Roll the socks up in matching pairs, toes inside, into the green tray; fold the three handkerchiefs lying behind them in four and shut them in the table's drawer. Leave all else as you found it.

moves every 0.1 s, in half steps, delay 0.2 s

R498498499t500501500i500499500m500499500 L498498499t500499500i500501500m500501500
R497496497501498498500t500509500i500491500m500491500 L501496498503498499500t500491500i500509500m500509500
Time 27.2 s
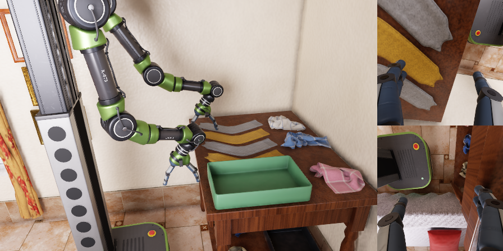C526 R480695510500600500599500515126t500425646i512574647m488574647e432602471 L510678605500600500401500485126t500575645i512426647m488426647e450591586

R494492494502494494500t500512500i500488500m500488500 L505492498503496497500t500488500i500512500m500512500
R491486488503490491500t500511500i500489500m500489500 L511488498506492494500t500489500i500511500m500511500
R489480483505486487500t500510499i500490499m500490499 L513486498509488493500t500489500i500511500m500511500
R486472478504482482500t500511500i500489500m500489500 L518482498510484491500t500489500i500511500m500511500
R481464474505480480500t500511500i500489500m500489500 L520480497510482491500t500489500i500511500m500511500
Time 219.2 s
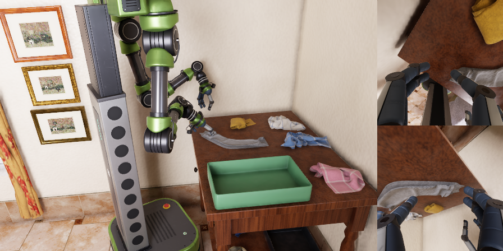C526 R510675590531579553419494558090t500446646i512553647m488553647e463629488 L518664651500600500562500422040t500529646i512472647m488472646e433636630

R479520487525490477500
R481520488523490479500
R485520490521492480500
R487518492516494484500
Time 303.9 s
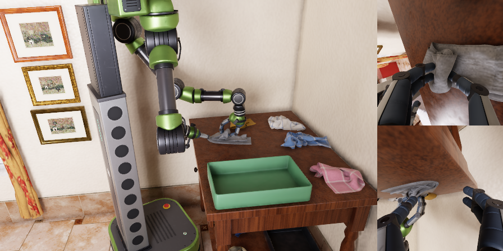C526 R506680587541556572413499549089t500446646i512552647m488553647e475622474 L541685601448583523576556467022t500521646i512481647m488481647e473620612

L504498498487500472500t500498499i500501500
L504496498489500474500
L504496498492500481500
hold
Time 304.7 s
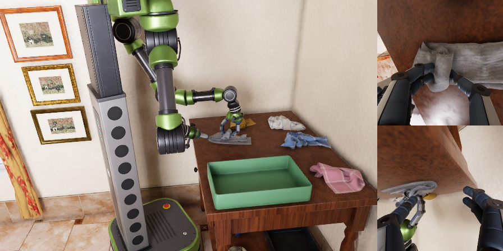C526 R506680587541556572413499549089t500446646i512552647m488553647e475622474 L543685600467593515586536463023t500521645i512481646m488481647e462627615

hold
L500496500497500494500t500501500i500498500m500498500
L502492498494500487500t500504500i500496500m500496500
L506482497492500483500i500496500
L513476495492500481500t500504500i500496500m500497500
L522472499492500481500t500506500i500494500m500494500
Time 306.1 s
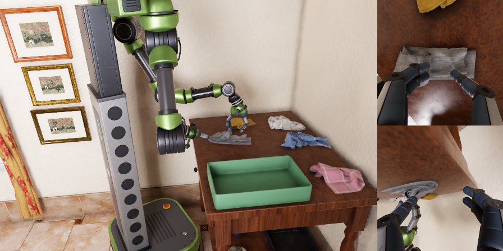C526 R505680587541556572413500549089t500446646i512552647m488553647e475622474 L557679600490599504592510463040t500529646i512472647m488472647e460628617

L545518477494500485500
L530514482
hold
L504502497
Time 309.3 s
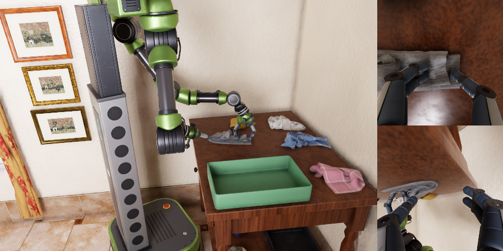C526 R505680587541556572413500549089t500446646i512552647m488553647e475622474 L566691597496600502593505464041t500529645i512471646m488471647e467624616

hold
Lt500500501m500501500
L492504503t500493499i500506499m500506499
Lt500496500i500505500m500505500
L487504505t500496500
L487504505t500491498i500506499m500507499
L487504505t500479492i500516495m500516495
L487504505t500469485i500524491m500524491
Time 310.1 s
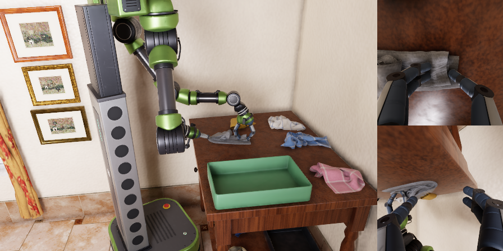C526 R505680587541556572413499549089t500446646i512552647m488553647e475622474 L566691597496600502593505464033t500525645i512475646m488475646e467624616

L490504503t500475487i500522492m500522492
L490502503t500484492i500516494m500516494
L490502503t500487495i500514495m500514495
L489504505t500486494i500515495m500515495
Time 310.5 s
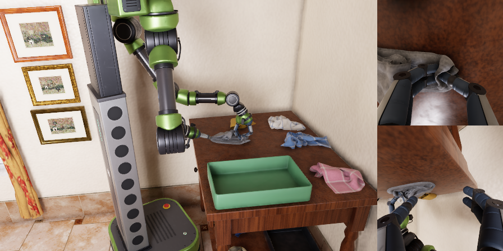C526 R505680587541556572413499549089t500446646i512552647m488553647e475622474 L564692598495600502593505464000t500505637i512490642m488490642e466625616

L489504505t500485493i500515494m500516494
L487504505t500484492i500516493m500517493
L487506505t500483491i500516492
L487506505i500517492m500517492
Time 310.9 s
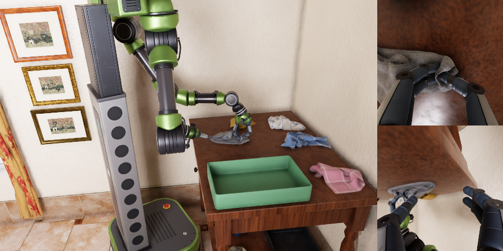C526 R505680587541556572413500549089t500446646i512552647m488553647e475622474 L563692598496600502593505464000t500505639i512491643m488491643e464626617

L487506505t500482490
L487504505
hold
L492506503
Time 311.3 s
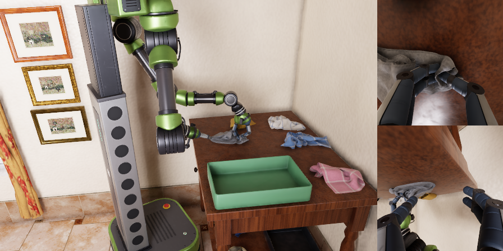C526 R505680587541556572413500549089t500446646i512552647m488553647e475622474 L562692599496600502593505464000t500505639i512491644m488491644e463627617

hold
Lm500518492
hold
hold
Li500517492
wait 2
L494490501498502498500
L492482503498504496500
L488468503497506492500m500518491
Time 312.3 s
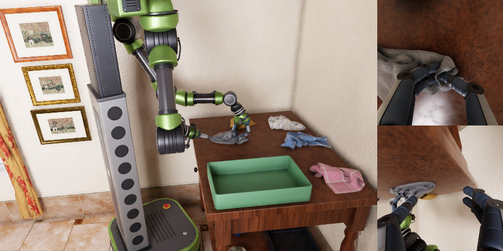C526 R505680587541556572413499549089t500446646i512552647m488553647e475622474 L562692599496600502593505464000t500505640i512492644m488491644e463627617

L487454505495508489500t500481490
L487446505496512485500
L487442505494512485500i500518491
L487442505494514483500t500481489m500519491
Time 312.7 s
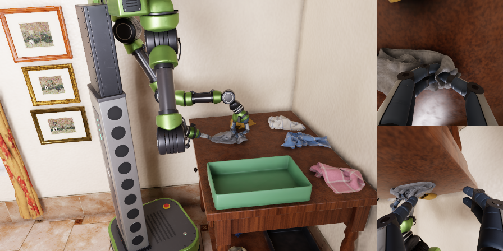C526 R506680587541556572413499549089t500446646i512552647m488553647e475622474 L560688599499600501592501461000t500504640i512492644m488491644e459629618

L487442505494514483500m500520490
L485448506496512485500i500519490
L487456505495510487500
L490470503
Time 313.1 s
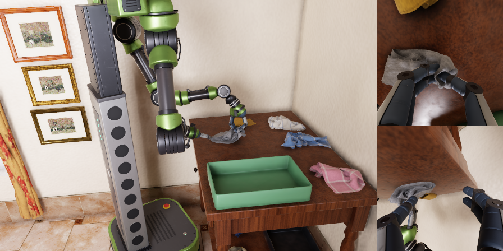C526 R505680587541556572413499549089t500446646i512552647m488553647e475622474 L559680600507600497589492455000t500504640i512491644m488491645e454631619

hold
hold
L498496502
hold
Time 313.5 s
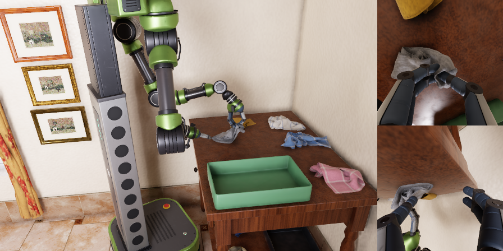C526 R505680587541556572413500549089t500446646i512552647m488553647e475622474 L558674600512599495586487451000t500504640i512491644m488491645e450632620

hold
L498496502500502498500
L496486502498504498500
L494474501497506496500
L492456501495510495500
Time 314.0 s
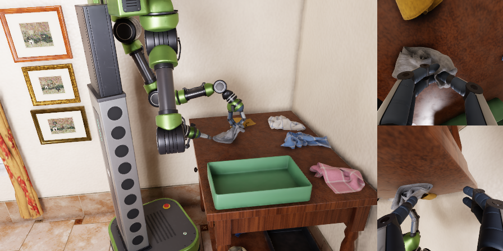C526 R505680587541556572413500549089t500446646i512552647m488553647e475622474 L558674600513599495586486451000t500504640i512491644m488491645e450632620

L488440501493512493500
L486424500493516491500
L484414500491518491500
L482410500491520489500
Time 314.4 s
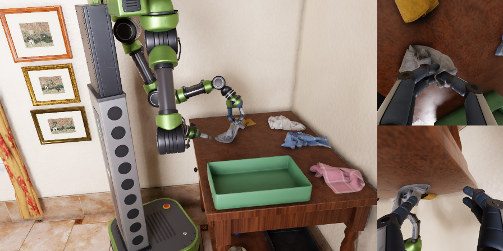C526 R505680587541556572413499549089t500446646i512552647m488553647e475622474 L557667600515598492583483447000t500504640i512491644m488491645e450633621

L482408502489522489500
L480410500489524491500
L480410498489528491500
L478410495489530491500
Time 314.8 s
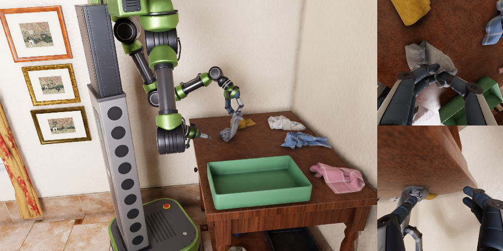C526 R505680587541556572413499549089t500446646i512552647m488553647e475622474 L555653600520597485576475440000t500504640i512491644m488491645e449633622

L477412491489534491500
L477414489487534490500
L478416485487534490500
L476418483487534490500
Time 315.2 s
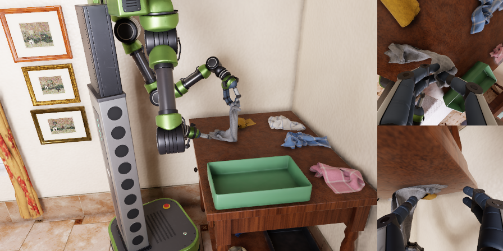C526 R505680587541556572413500549089t500446646i512552647m488553647e475622474 L552640599521595476564468430000t500504640i512491644m488491645e451632624

L476422483489534491500
L476422481489534493500
L478426479491534495500
L479430475490534497500
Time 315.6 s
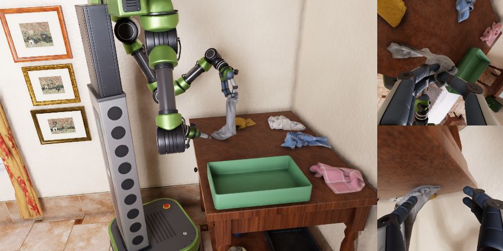C526 R505680587541556572413500549089t500446646i512552647m488553647e475622474 L549627596521592466548460422000t500504640i512492644m488491645e455631625

L482432470492536497500
L482434466492536497500
L481436459492536499500
L481438455494536499500
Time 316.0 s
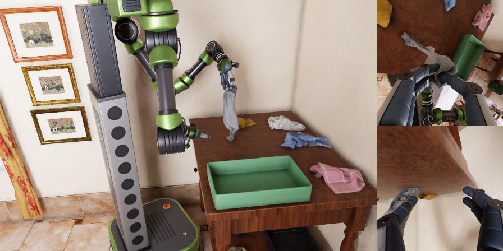C526 R505680587541556572413500549089t500446646i512552647m488553647e475622474 L546616592516590459533455417000t500503640i512492644m488491645e462628626

L482442451494536499500
L484446452494534497500
L485452454494532499500
L488462462494526499500
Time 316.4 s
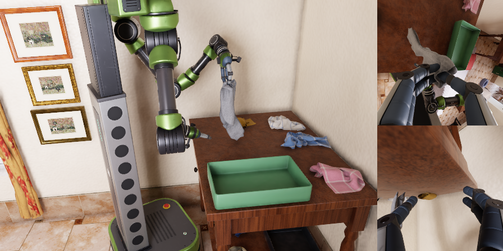C526 R505680587541556572413500549089t500446646i512552647m488553647e475622474 L543607585508588453516453413000t500503640i512492644m488491645e469623625

L490470469496520500500
L492482481496514500500
L495488489
hold
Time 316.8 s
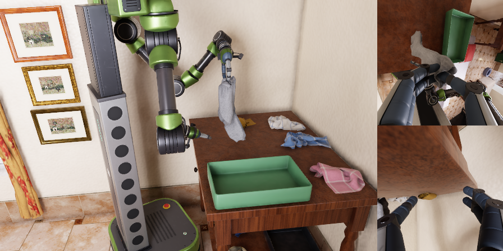C526 R506680587541556572413499549089t500446646i512552647m488553647e475622474 L541601579502587450504450413000t500503640i512492644m488491645e475620623

hold
hold
hold
hold
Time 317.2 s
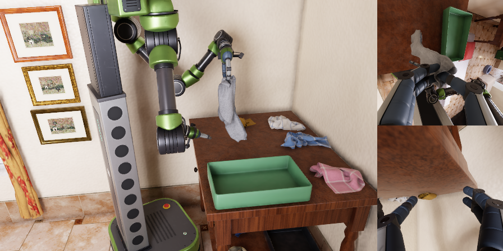C526 R505680587541556572413500549089t500446646i512552647m488553647e475622474 L541600578501586449502449414000t500503640i512492644m488491645e476619622

hold
hold
hold
hold
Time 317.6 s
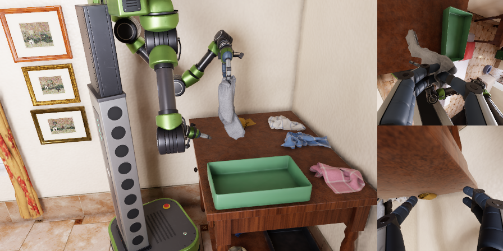C526 R505680587541556572413499549089t500446646i512552647m488553647e475622474 L541600578501586449502449414000t500503640i512492644m488491645e476619622

hold
hold
hold
hold
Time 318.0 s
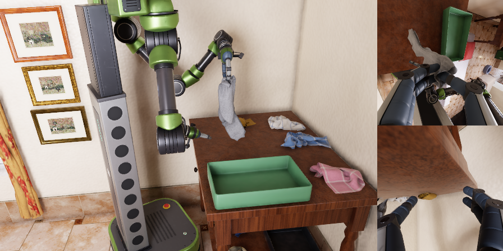C526 R505680587541556572413499549089t500446646i512552647m488553647e475622474 L541601578501586449502449414000t500503640i512492644m488491645e476619622

hold
hold
hold
hold
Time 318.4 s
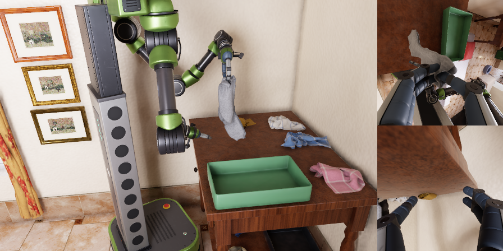C526 R505680587541556572413499549089t500446646i512552647m488553647e475622474 L541601578501586449502449414000t500503640i512492644m488491645e476619622

hold
hold
hold
hold
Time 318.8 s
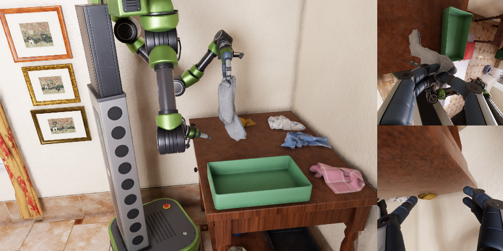C526 R505680587541556572413499549089t500446646i512552647m488553647e475622474 L541601578501586449502449414000t500503640i512492644m488491645e476619622

hold
hold
hold
hold
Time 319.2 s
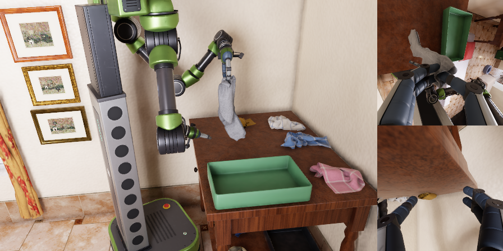C526 R505680587541556572413499549089t500446646i512552647m488553647e475622474 L541601578501586449502449414000t500503640i512492644m488491645e476619622

hold
L491506491
L484512482
L475524471
L472530468502498498500
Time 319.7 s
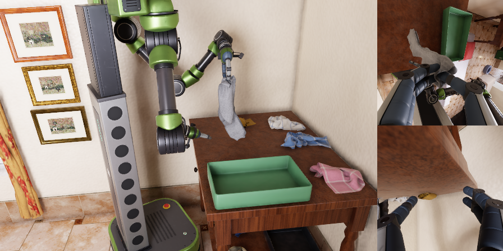C526 R506680587541556572413499549089t500446646i512552647m488553647e475622474 L541601577501586449502449414000t500503640i512492644m488491645e476619622

L473542473
L476552483
L480562502
L483568520
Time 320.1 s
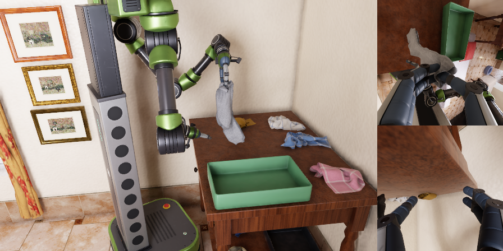C526 R505680587541556572413499549089t500446646i512552647m488553647e475622474 L538606572502587450502450413000t500503640i512492644m488491645e471622620

L485572537
L486570545502500500500
L488566549504500500500
L492562551508500501500
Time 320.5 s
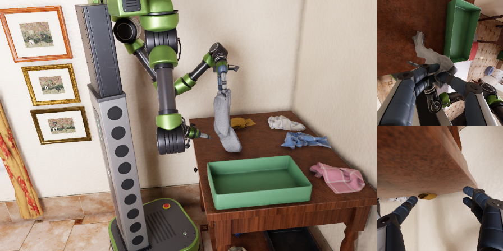C526 R505680587541556572413499549089t500446646i512552647m488553647e475622474 L535617575502587450502450413000t500503640i512492644m488491645e464626621

L493560554510500501500
L495558558510500501500
L496556562510500499500
L496554564510500499500
